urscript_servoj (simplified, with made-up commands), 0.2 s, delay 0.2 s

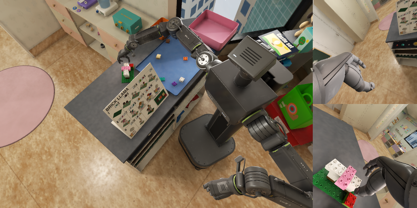R joints 49 93 -72 71 100 -31 0, 422 -681 120, 1 0 -100, 92 -40 1, 47, tips 13 6 105, 18 74 106, 4 56 100, -8 34 55, -18 33 50. L joints 134 90 -102 134 94 -81 31, 381 299 361, 0 0 -100, -97 26 0, 30, tips 13 -10 104, 12 -69 105, 5 -37 63, -8 -34 55, -17 -32 50. Torso joints 720. Base. Camera 555 240 1157, -16 -42 -89, -89 45 -6
right: servoj([0.8486, 1.6170, -1.2577, 1.2375, 1.7395, -0.5408, 0.0075])
right: rq_move(107)
right: set_thumb([0.013, 0.006, 0.105])
right: set_index([0.018, 0.074, 0.106])
right: set_middle([0.004, 0.056, 0.100])
right: set_ring([-0.008, 0.034, 0.055])
right: set_little([-0.018, 0.033, 0.050])
left: servoj([2.3350, 1.5726, -1.7746, 2.3345, 1.6399, -1.4138, 0.5442])
left: rq_move(160)
left: set_thumb([0.013, -0.010, 0.104])
left: set_index([0.012, -0.069, 0.105])
left: set_middle([0.005, -0.037, 0.063])
left: set_ring([-0.008, -0.034, 0.055])
left: set_little([-0.017, -0.032, 0.050])
set_torso([0.720])
set_base([0.000, 0.000, 0.0000])

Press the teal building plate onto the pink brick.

right: rq_move(66)
right: set_thumb([0.013, -0.010, 0.104])
right: set_index([0.013, 0.089, 0.104])
right: set_middle([0.005, 0.036, 0.066])
left: rq_move(159)
left: set_thumb([0.012, -0.010, 0.105])
left: set_ring([-0.008, -0.034, 0.054])
set_base([0.000, 0.000, -0.0003])
